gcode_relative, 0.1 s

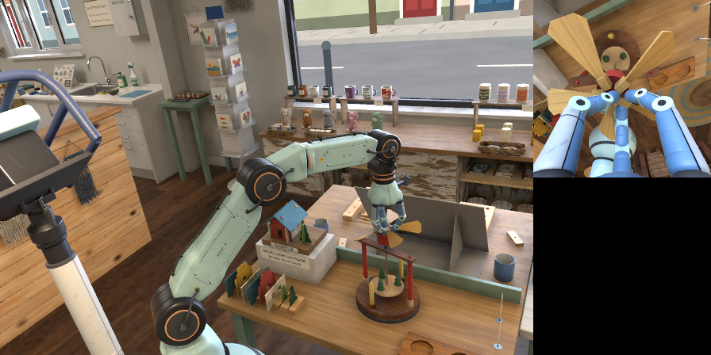R -359 -519 283, -3 3 -100, -62 79 5, 10, tips 0 -12 146, 12 6 146, -12 7 147. Base. Camera -743 513 987, 55 -72 -42, -83 -54 -14

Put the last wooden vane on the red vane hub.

G91 G1 X0.0 Y0.0 Z0.0 A0.0 B0.0 C0.0 S0.0
